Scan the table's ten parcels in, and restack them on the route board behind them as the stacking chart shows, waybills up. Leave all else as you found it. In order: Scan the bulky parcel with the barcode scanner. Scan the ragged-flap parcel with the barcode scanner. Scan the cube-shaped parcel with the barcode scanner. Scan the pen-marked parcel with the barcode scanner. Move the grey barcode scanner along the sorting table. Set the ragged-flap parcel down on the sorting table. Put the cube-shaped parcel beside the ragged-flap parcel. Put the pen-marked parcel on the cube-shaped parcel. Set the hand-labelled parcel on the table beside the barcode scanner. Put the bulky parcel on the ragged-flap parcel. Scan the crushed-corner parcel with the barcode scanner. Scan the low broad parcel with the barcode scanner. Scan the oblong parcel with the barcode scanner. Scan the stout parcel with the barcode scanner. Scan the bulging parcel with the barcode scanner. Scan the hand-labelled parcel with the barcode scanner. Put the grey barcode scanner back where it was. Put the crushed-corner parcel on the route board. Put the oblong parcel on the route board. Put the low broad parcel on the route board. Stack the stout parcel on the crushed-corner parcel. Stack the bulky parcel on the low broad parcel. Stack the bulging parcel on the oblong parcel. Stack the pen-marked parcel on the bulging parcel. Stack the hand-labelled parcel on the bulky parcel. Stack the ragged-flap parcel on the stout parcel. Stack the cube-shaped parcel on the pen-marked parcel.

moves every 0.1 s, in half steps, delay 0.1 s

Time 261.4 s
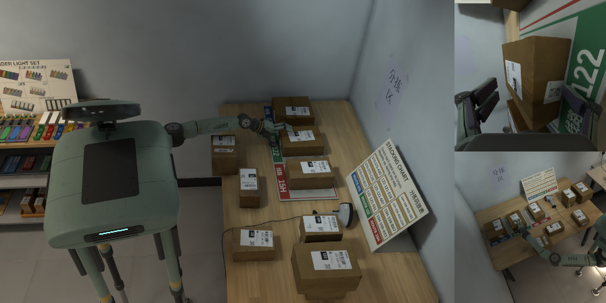C544 R572840636587548503452587498112e434806603

hold
R480486500
R461468499
R452440501502500499500
R460416498504502500497
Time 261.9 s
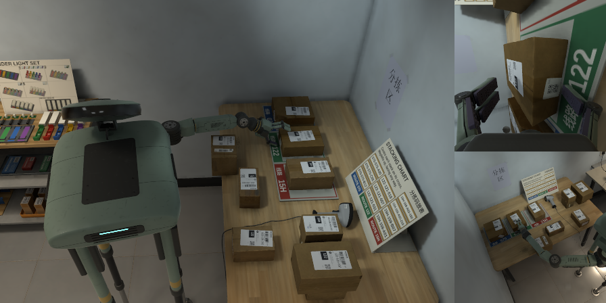C544 R568837636587548504452588497112e429804606

R473400498511504500497
R484390498520506496500
R477394492528508495500
R460410487533508495500
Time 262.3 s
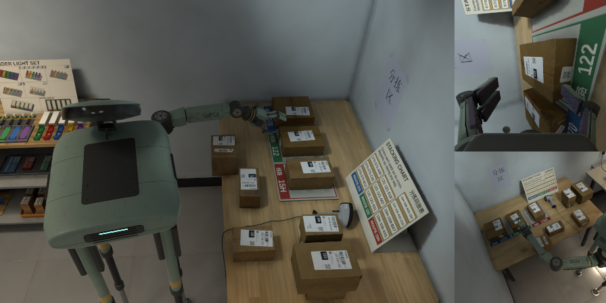C544 R562816635588546506453588507109e420791609

R432436479534508494500e414450513
R409468469532508493500e392460511
R397490463530508494500e381468505
R396498460528508495500
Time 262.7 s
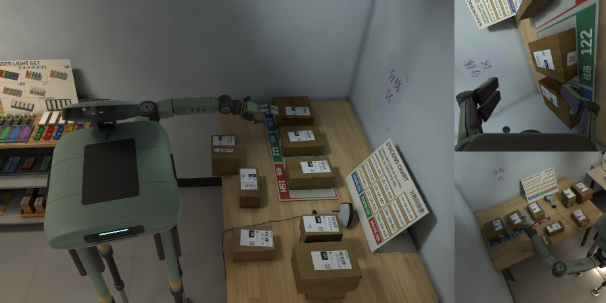C544 R548802631591540512458586531109e403780612

R396502460528508495500
R395502462528508495500
R395500462528508495500e386530483
R397500462528510495500e387526474
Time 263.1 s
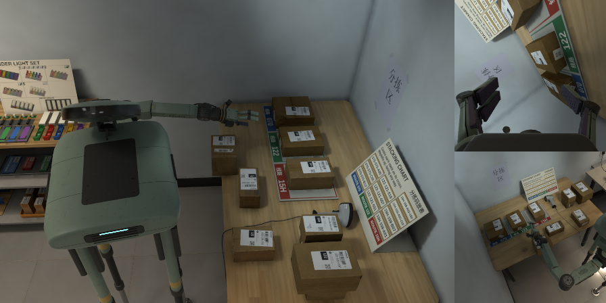C544 R525802623593533516464578551109e378781611

R399498463528510495500e392522466
R395500462528508495500e387518455
R395500462528508495500e391510444
R395500462528508495500e391508433
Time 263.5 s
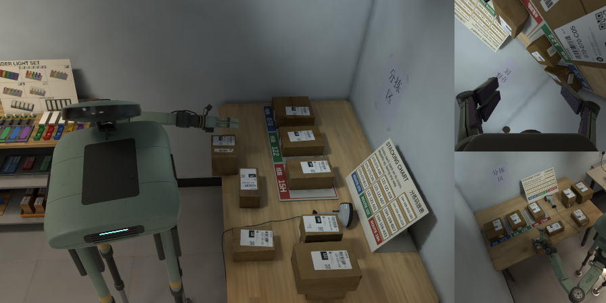C544 R502802615595525516471566569109e353787604

R395502462530508494500e393504422
R398510465530508494500e402502414
R414534472532508493500e413530418
R433562476534510494500
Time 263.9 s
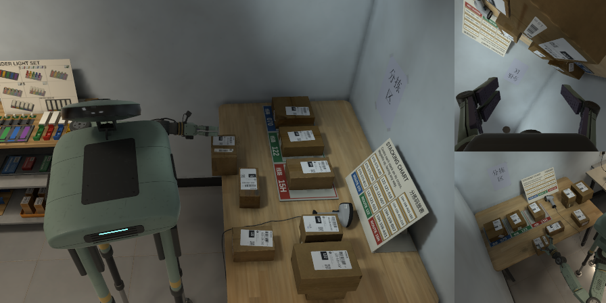C544 R479802607597517516477550583109e330789588

R460588487534510494500
R483606496532508493500
R497614499530508494500e502598484
R502612499528508495500e511564495
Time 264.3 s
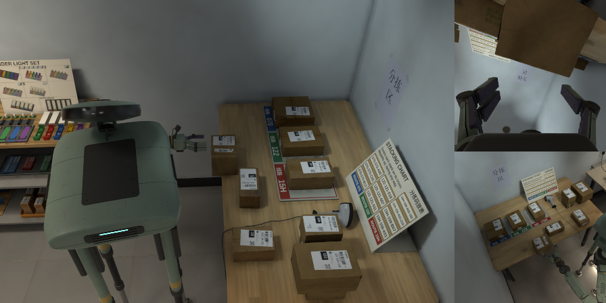C544 R469820603599508513485528595109e321807576

R500612500529508496500e517544504
R500614500529506496500e519540509
R502610499529506496500e525534518
R500608500529506496500e528532521
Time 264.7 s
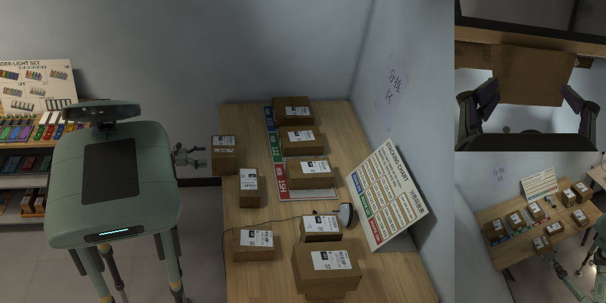C544 R470847603600500508492505599109e325822577

R500588500523506497500e526530515
R500564500516504497500
R502532499
R500512500503502501500
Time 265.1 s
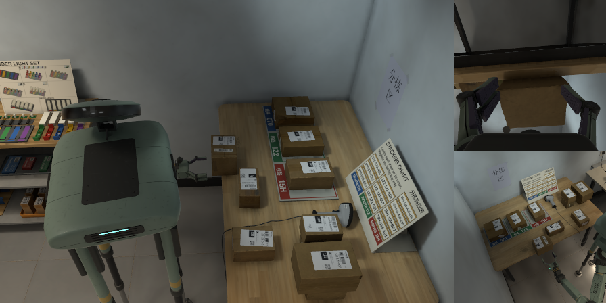C544 R470863603600496505495491599109e329827579

R500500500
hold
hold
hold
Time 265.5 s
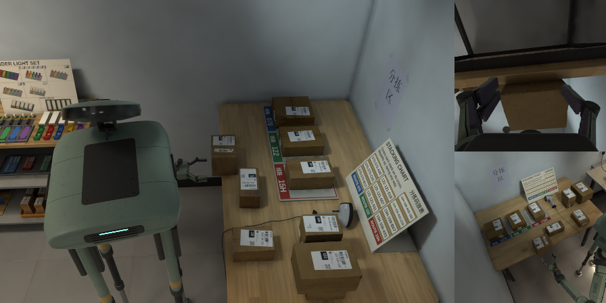C544 R470865603600496504496489599109e330827580

R522500501
R546500500e531520522
R555502501e535526522
R551502502e535530516
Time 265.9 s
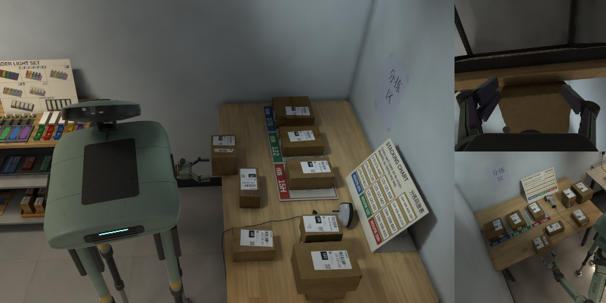C544 R476864603600496503496490599109e335831583

R542498502500498500500e525526509
R532496499e520520507
R527496502e517518504
R525496502
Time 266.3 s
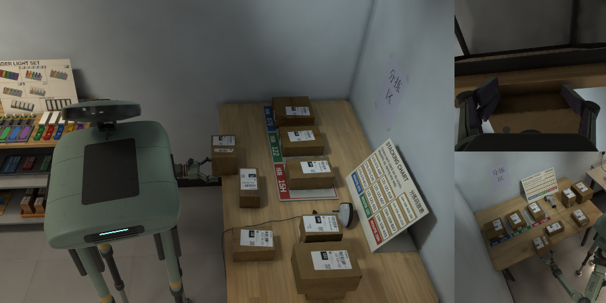C544 R484864603600496504495490599109e340835585

R516488502
R503482501
R487486499
R478492499
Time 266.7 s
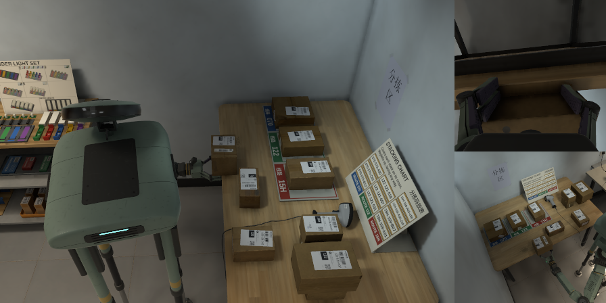C544 R487862603600497504495490599109e342836585

R475496498
R477498497
R484506498
R497514499
